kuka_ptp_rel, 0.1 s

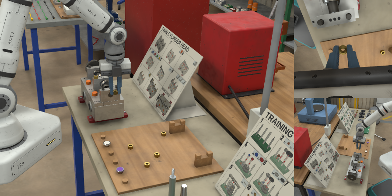R joints -57 14 120 0 46 -74, 291 359 154, 0 0 -100, 75 66 0, 16. Torso joints 491. Base. Camera 1042 -884 871, -40 80 -46, 89 46 2

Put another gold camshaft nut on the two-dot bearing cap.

PTP_REL {A1 -1.70, A2 0.06, A3 -1.11, A4 0.12, A5 0.93, A6 -8.57}
GRIP(0.4)
